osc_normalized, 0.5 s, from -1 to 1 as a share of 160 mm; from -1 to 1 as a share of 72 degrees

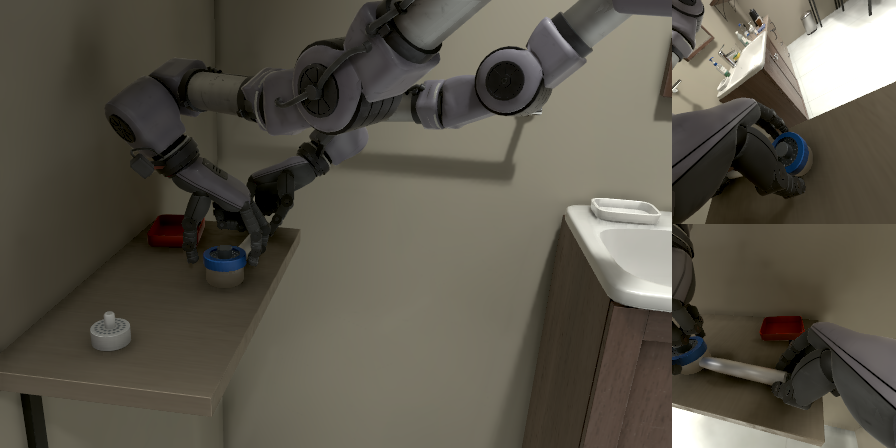R 596 10 19, -26 56 -79, 90 43 1, 15, tips 15 32 123, 22 61 124, 5 62 124, -12 43 55, -28 40 51. L 521 164 41, 1 -1 -100, 71 70 0, 69, tips 15 -5 125, 24 -88 126, 5 -88 126, -11 -40 66, -27 -38 59. Base. Camera -114 748 415, 56 -75 -35, -79 -61 4

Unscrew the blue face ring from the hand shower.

[0.000, 0.000, 0.000, 0.000, 0.000, 0.000, 1.00, 0.000, 0.000, 0.000, 0.000, 0.000, 0.000, 0.000, 0.005, 0.006, 0.000, 0.000, 0.000, 0.000, 0.000, 0.000, -0.004, 0.001, 0.000, -0.003, 0.001, -0.049, -0.34, 0.001, -0.018, 0.000, 0.000, 0.020, 0.001, 0.000, 0.024, 0.001, 0.000, 0.000, 0.000, 0.000, 0.000, 0.000, 0.000, 0.000, 0.000]
